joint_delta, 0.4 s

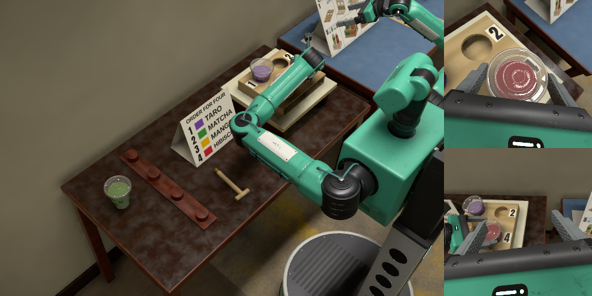R joints 15 81 20 125 -98 69 21, 527 -427 416, 82 22 -53, 26 -97 0, 110. L joints 81 -3 -79 89 -128 66 40, 576 -277 237, 43 -56 -71, -80 -60 -1, 98. Torso joints 610. Base. Camera -230 1053 1526, 44 -46 -77, -72 -69 0

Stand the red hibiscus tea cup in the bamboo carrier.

R500499500500500500500500 L492501494500492494501494
